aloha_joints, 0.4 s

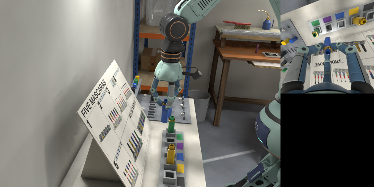R joints -18 21 107 -4 45 -25, 436 145 161, 0 -1 -100, 70 72 0, 20, tips 0 -17 146, 16 9 146, -15 10 146. Torso joints 280. Base. Camera 430 977 559, 10 -91 -41, -99 -13 4
[-0.321, 0.373, 1.862, -0.076, 0.782, -0.428, 0.14, 0.000, -0.017, 0.146, 0.016, 0.009, 0.146, -0.015, 0.010, 0.146, 0.280, 0.000, 0.000, 0.000]

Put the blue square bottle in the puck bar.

[-0.466, 0.407, 1.817, -0.087, 0.801, -0.278, 0.04, 0.000, -0.002, 0.139, -0.001, -0.002, 0.136, 0.003, -0.002, 0.135, 0.280, 0.000, 0.000, 0.000]
